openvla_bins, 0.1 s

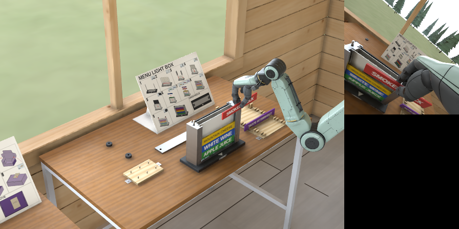R 298 -50 2171, -7 80 60, -68 -48 56, 1, tips 19 45 148, 31 64 150, 8 66 149, -14 52 68. Base. Camera 1344, -1 -85 -52

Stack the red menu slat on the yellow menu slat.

111 128 121 126 127 126 0 128 128 128 128 128 128 128 128 128 128 128 128 128 128 128
